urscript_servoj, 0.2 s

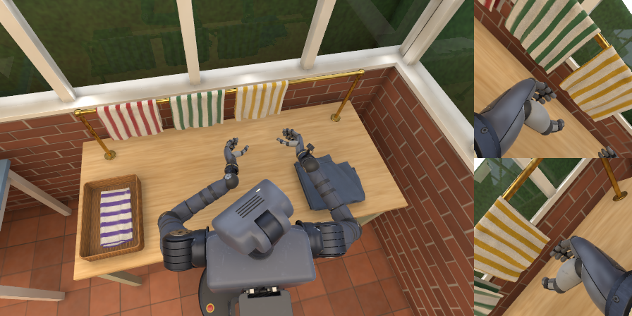R joints 14 39 -21 99 26 -19 104, 640 -224 176, 57 81 -17, 80 -59 -10, 50, tips 15 14 124, 21 79 126, 4 79 125, -12 80 122, -28 81 109. L joints 30 19 -60 103 -33 -58 158, 601 -13 175, 69 -71 -18, -70 -71 10, 50, tips 15 -14 125, 21 -79 125, 4 -80 125, -13 -80 122, -28 -81 109. Torso joints 732. Base. Camera -99 95 1273, 49 -6 -87, -8 -100 3
servoj([0.2468, 0.6785, -0.3750, 1.7268, 0.4503, -0.3360, 1.8209]) # right
rq_move(122) # right
set_thumb([0.015, 0.014, 0.124]) # right
set_index([0.021, 0.079, 0.126]) # right
set_middle([0.004, 0.079, 0.125]) # right
set_ring([-0.012, 0.080, 0.122]) # right
set_little([-0.028, 0.081, 0.109]) # right
servoj([0.5247, 0.3399, -1.0410, 1.7998, -0.5706, -1.0144, 2.7516]) # left
rq_move(122) # left
set_thumb([0.015, -0.014, 0.125]) # left
set_index([0.021, -0.079, 0.125]) # left
set_middle([0.004, -0.080, 0.125]) # left
set_ring([-0.013, -0.080, 0.122]) # left
set_little([-0.028, -0.081, 0.109]) # left
set_torso([0.732])
set_base([0.000, 0.000, 0.0000])

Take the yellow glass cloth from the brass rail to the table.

servoj([0.2481, 0.6721, -0.3747, 1.7261, 0.4455, -0.3397, 1.8197]) # right
set_little([-0.028, 0.082, 0.109]) # right
servoj([0.5246, 0.3418, -1.0402, 1.7994, -0.5700, -1.0117, 2.7526]) # left
set_little([-0.028, -0.082, 0.109]) # left
set_base([0.000, 0.000, -0.0309])
